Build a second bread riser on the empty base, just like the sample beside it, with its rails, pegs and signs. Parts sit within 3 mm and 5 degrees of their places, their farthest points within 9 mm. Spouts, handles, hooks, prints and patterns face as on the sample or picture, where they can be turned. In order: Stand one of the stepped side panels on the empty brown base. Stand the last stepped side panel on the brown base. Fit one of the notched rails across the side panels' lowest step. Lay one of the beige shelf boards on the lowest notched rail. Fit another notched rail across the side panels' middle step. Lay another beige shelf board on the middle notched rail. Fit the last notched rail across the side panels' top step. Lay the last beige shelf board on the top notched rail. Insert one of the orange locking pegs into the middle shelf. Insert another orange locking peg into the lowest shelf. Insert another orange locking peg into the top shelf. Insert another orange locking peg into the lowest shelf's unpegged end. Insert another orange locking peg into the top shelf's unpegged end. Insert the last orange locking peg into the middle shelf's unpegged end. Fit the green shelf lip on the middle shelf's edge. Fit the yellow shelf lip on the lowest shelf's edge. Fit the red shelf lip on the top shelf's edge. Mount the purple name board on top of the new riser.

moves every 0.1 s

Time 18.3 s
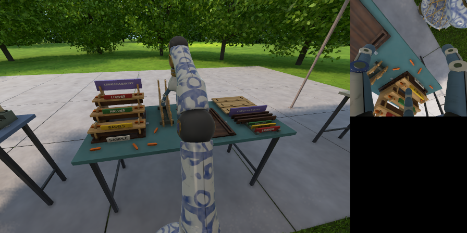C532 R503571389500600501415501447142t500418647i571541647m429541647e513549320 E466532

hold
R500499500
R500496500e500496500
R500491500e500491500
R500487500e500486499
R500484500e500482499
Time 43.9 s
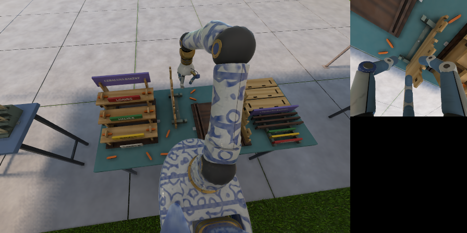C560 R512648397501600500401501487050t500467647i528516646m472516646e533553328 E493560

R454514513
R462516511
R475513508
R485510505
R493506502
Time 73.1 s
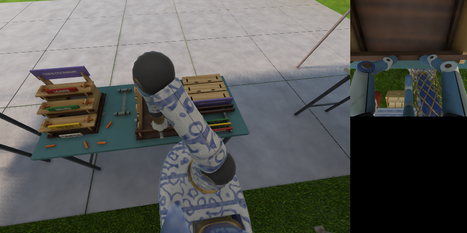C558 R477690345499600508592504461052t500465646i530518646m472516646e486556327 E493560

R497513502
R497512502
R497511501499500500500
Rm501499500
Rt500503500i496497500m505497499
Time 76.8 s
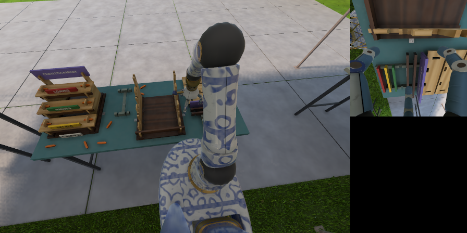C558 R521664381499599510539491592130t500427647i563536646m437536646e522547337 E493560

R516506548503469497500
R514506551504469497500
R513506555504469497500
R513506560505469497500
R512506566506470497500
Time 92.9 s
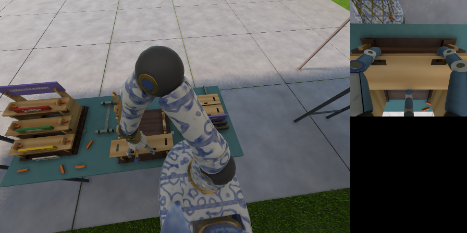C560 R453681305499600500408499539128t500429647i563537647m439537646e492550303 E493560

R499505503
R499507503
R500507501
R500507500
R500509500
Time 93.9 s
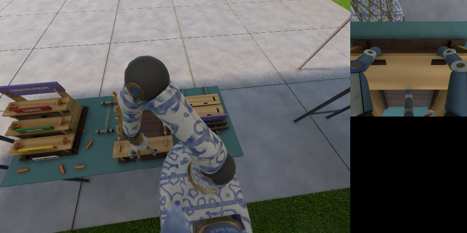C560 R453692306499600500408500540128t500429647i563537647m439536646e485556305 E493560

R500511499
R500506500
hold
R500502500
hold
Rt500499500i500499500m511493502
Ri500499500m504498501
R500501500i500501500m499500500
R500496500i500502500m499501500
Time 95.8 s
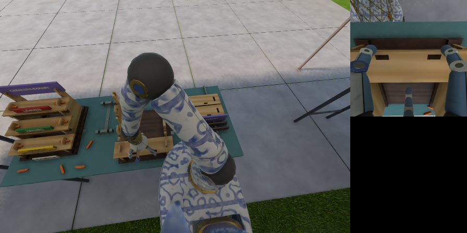C560 R453687306499600500408499540142t500421647i569540647m431540647e487554304 E493560

R501489500500508500500t500510500i490494500m509495500
R500488500500511500500t500507500i490494500m510494500
R499488500500513500500t500506500i490494500m510494500e518486495
R500488500500513500500t500505500i490494500m509495500
R501489500500510500500t500506500i490494500m510494500
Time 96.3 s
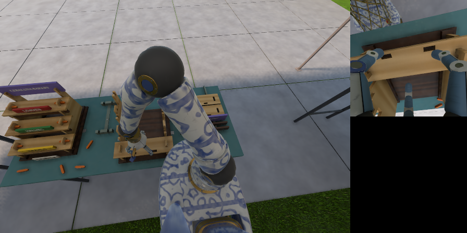C560 R453680306499600500419499558105t500436647i551529647m449530647e493549302 E493560

R500491499500507500500t500507500i490494500m510494500
R500496500500504500500t500508500i490494500m510494500
R499500500t500509500i490494500m510494500
Rt500509500i491495500m510495500
Rt500509500i496497500m505497500
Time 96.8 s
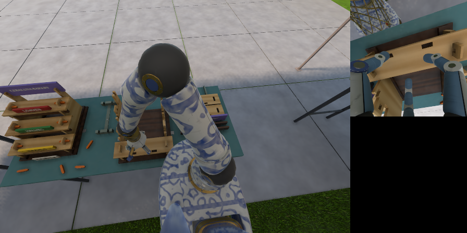C560 R453677306499600500423499564077t500447647i537522647m462522647e494547301 E493560

Rt500509500i497498500m504498500
Rt500507500i499499500m501499500 B497501500
Rt500506498i490494497m510494497 B487501500
Rt500502500i499500500m501499500 B473500500
Rt500502500i499500500m501499500 B466500500
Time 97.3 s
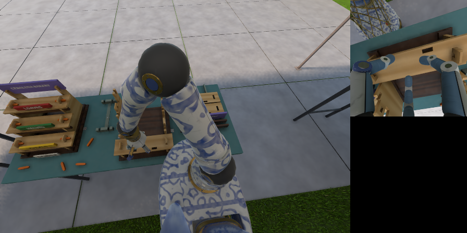C560 R453677306499600500423499563056t500459646i529517646m471517646e495547299 E493560

Rt500503500i504502501m496502501 B471500500
Rt500503500 B485500500
hold
hold
hold
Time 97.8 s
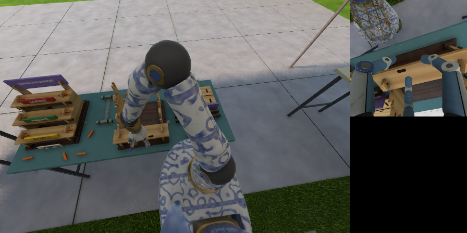C557 R450675323498600501423498564059t500462647i533518646m467519647e491549327 E493560

R492504506500500498500
hold
hold
hold
R496500502
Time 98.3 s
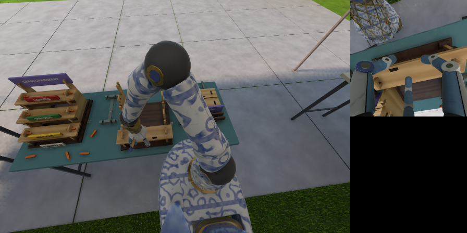C558 R452676323499600501423499564059t500462647i533519646m467519647e494549325 E493560

hold
R501501504500500500500 B500500500
R505501507500502500500
R509500509500505500500
R518497514500512500500
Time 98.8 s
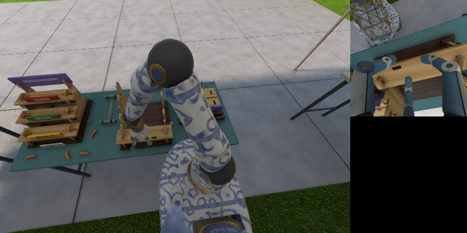C558 R455676325498600501425498567059t500462647i533519646m467519647e496548325 E493560

R529496521500519499500
R535496526500525499500
R536496526500529500500
R531496522501528500500
R525497519501525499500
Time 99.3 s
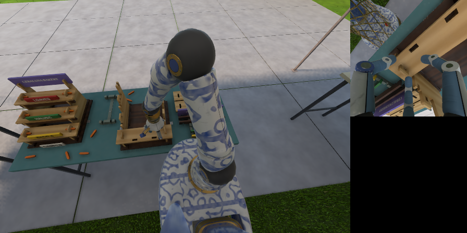C558 R474673336497600503463497593059t500462647i533519646m467519647e505544326 E493560

R522497517501523499500
R522498517501524500500
R524499517501527500500
R525499519500529500500
R527501520501531500500
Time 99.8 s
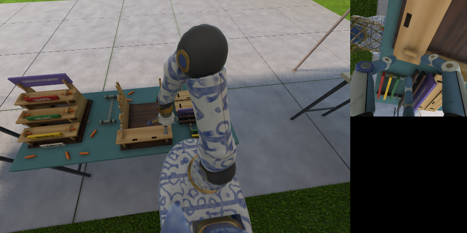C558 R488672345498600505512496599059t500462647i533519646m467519647e511543326 E493560

R528503521501532500500
R527505521501532501500
R528507521501532501500
R528508521501532500500
R528509520501531500500
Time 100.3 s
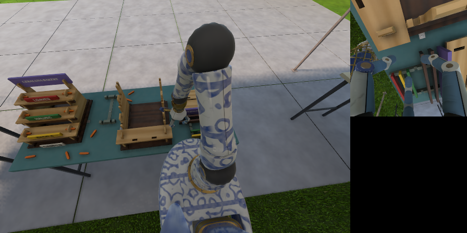C558 R502675354497600507563497577059t500462647i533519646m467519647e515545331 E493560

R529510518501531501500
R529510517501531501500
R527509516501528501500
R525509516502525501500
R525509516502524502500
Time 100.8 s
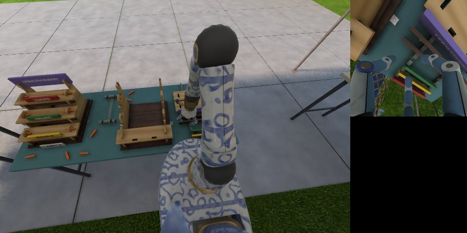C558 R520681361499600509596499527059t500462647i533519646m467519647e520549338 E493560

R526509516501524502500
R531511518501526502500
R537513521502529503500
R540515521502528503500
R538515520501524503500
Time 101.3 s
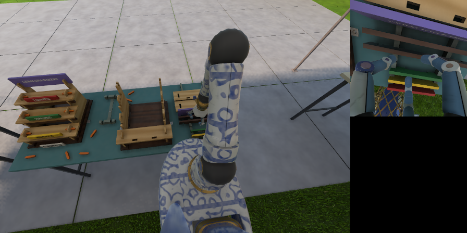C558 R537687367499599511598503482059t500462647i533519646m467519647e532555346 E493560

R528512516501516503500
R517508511501509502500
R508504508
R502502505500502501500
R500502504
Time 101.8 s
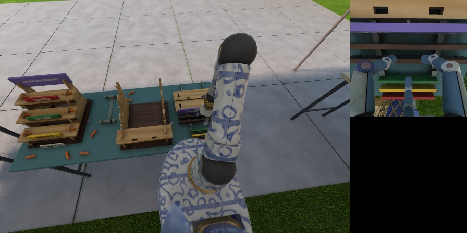C558 R548691371499599512592505462059t500462647i533519646m467519647e539558349 E493560

hold
hold
R500505503499501501500
R500509503498501501500
R500513504
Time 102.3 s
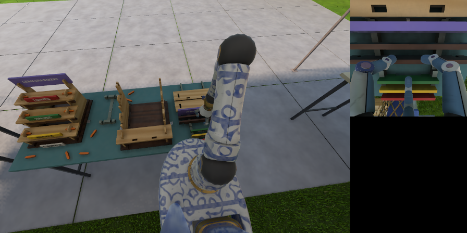C558 R548693371499599511592505461059t500462647i533519646m467519647e539560351 E493560

R500515503
R500515503
R500513504
R500511504
R501508504
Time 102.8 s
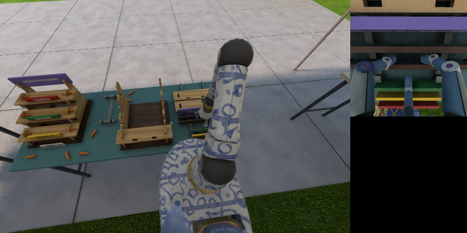C558 R548699371499599511592505461059t500462647i533519646m467519647e541565354 E493560

hold
R500503503
hold
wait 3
R501503504
hold
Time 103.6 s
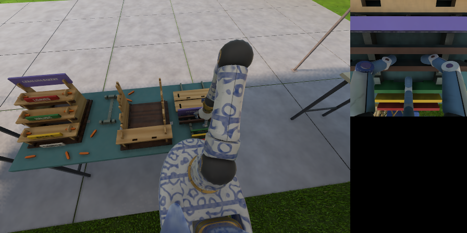C558 R548700371499599511592505461059t500462647i533519646m467519647e542566355 E493560

R501503504
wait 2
Rt500504500i497498500m506497500
Rm508496503
Rm511494500
Rm512493499
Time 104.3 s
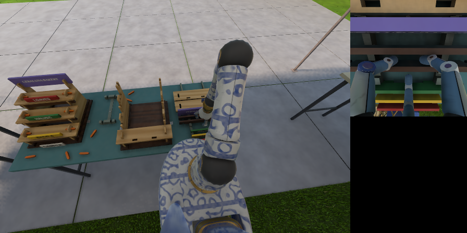C558 R548700371499599511592505461051t500466647i530517646m473516648e542566355 E493560

Ri499500500m514492496
Rm513492496
Rm513493496
Rm512493496
Rm511494496
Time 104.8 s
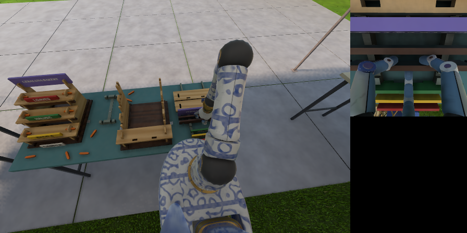C558 R548700371499599511592505461035t500466647i529517646m493504644e542566355 E493560

Rm512493494
Rm512493493
Rt500502499m512493493
Rt500503499i498502501
R500498504t500504499i497503501
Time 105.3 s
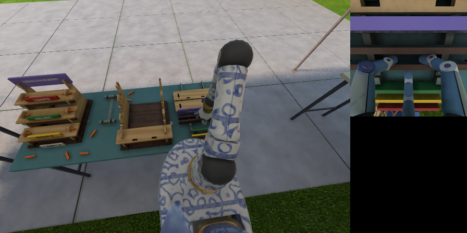C558 R548700371499599511592505461034t500465647i530516647m495503644e542566355 E493560

R500491503t500505499i496504500
R497482502
R493474500
R485466496t500499500i498499498
R478460493i497499497
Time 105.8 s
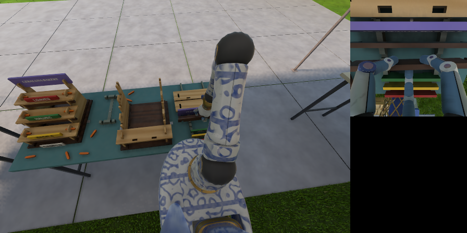C558 R544688369499599512592505461034t500466647i531517647m495503644e534555347 E493560

R472460490499500500500i495499497
R467462489t500501500i493501498e482447422
R462466489t500503499i491503499e485453419
R461472491499501499500t500505499i489505500e487460421
R457479492e491466425
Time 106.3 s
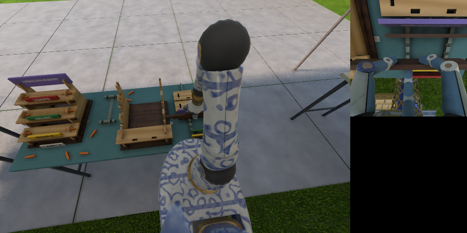C558 R527670363499599511592505461034t500465647i530516646m495502644e519541328 E493560

R454485493e496471430
R452489495500500498500e499475436
R451492496500498498500
R449493496500497498500
R448495496500498499500
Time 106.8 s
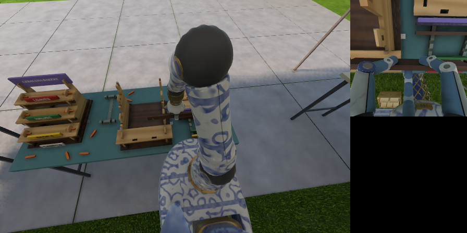C558 R497662356500599511592505462033t500466647i528518647m494503645e508539317 E493560

R447497497
R445497498
R444498498500499499500
R444500500500500500500
R445504502500500500500
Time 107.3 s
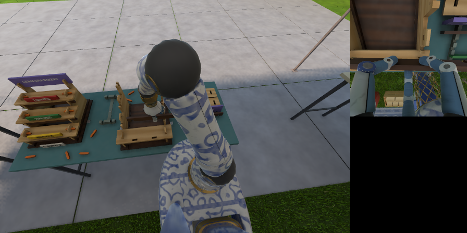C558 R467660353499599510592505461033t500466647i528518647m494503645e495543314 E493560

R449508503
R459514505
R471518506
R483517505501500501500
R492513504
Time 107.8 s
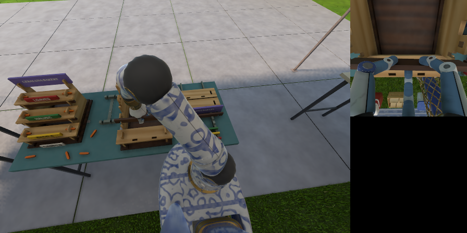C558 R450667354499600510592505461033t500466647i528518647m494503645e484552317 E493560

hold
R498503503
hold
hold
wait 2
R496500503
